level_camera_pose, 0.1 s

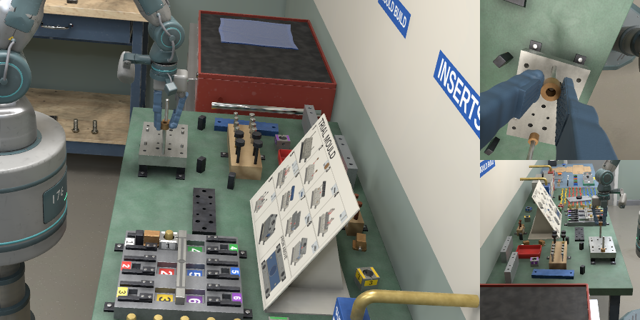R -118 820 1648, 0 100 1, -100 0 -5, 20. Base. Camera 967, 5 48 88, 99 -11 0
R471705662500600501400500495020 B500500500

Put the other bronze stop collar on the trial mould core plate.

R471707662500600501400500495000
